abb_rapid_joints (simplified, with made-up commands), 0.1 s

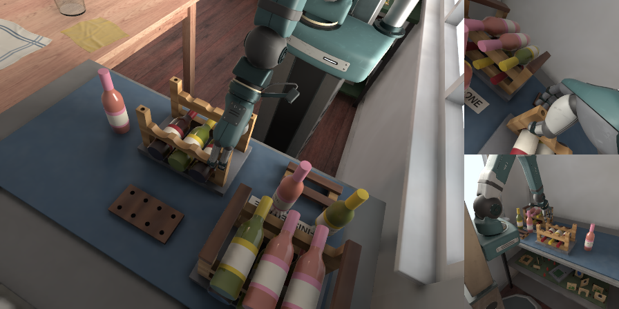R joints -6 28 131 -16 -5, 523 57 958, 1 -6 -100, 98 17 0, 35, tips 15 22 124, 24 72 126, 6 71 125. Torso joints 718. Base. Camera 815 226 1427, -53 -27 -81, -61 78 13
MoveAbsJ [-5.6,27.7,131.3,-16.2,-5.5], v10, fine, tool0;
g_MoveTo 34.7;
Set_thumb [14.9,21.8,124.5];
Set_index [24.0,71.7,125.5];
Set_middle [6.5,71.4,125.0];
Set_torso [718.4];
Set_base [0.0,0.0,0.0];

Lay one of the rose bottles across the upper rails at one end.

MoveAbsJ [-5.7,23.6,131.7,-12.5,-5.4], v200, fine, tool0;
g_MoveTo 34.5;
Set_thumb [14.9,22.0,124.5];
Set_index [24.0,72.0,125.8];
Set_middle [6.4,71.5,125.0];
Set_base [-0.1,0.0,0.0];
